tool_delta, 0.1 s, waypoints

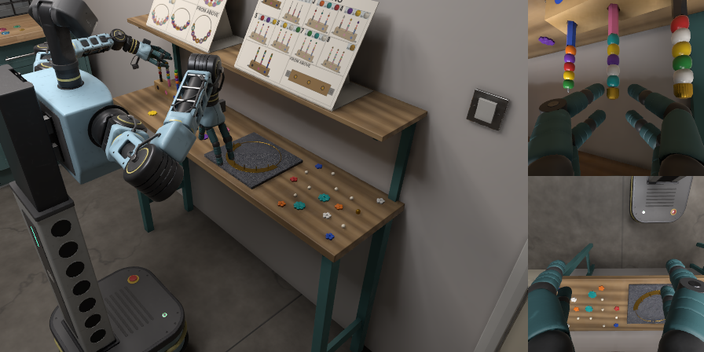R -139 635 1012, -1 100 0, -67 0 74, 112, tips 19 -66 131, 19 66 131, -19 66 131, -19 -66 131. L -420 735 1889, 82 49 28, -32 0 95, 26, tips 18 21 131, 19 -21 131, -19 -21 131, -19 20 131. Base. Camera 1706, 0 58 81, 100 -1 0

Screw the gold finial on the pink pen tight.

R500499500501500500500m500500500r500500500 L498497496470498483501t500499501i500500500r500498500 B500499500
